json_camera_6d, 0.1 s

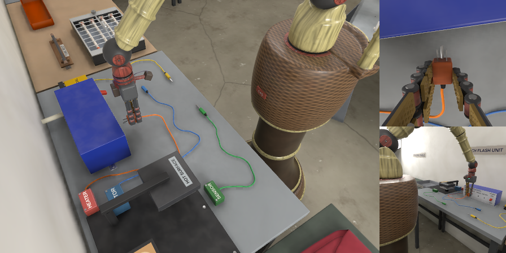R -209 -39 988, 1 64 77, -44 -69 58, 27. Base. Camera 802, -1 -64 -77
{"arm": {"position": [-0.209, -0.039, 0.988], "rotation": [-0.900, 0.341, -0.272, -0.436, -0.690, 0.578], "gripper": 0.027}, "base": [0.000, 0.000, 0.000]}

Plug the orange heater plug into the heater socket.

{"arm": {"position": [-0.218, -0.029, 0.987], "rotation": [-0.860, 0.392, -0.327, -0.511, -0.659, 0.553], "gripper": 0.017}, "base": [0.000, 0.000, 0.000]}
